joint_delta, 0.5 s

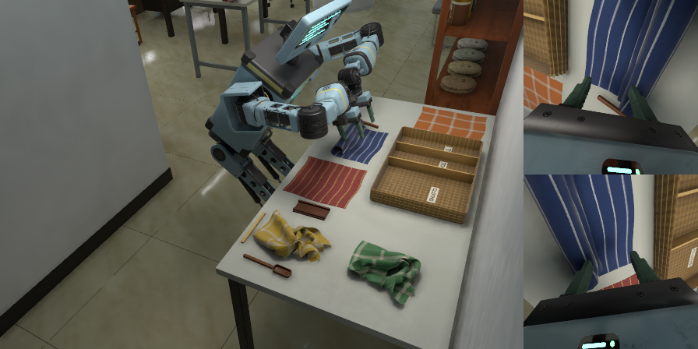R joints 136 24 -95 126 77 -88 12, 440 -56 872, 38 0 -92, 92 0 38, 67. L joints 144 29 -104 129 79 -79 11, 442 86 872, 38 0 -92, -92 1 -38, 67. Torso joints 297. Base. Camera 863 -1525 1825, -41 69 -60, 88 47 -7

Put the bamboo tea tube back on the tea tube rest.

R501500502493512501491501 L502501500496510503490502 T499 B500500500
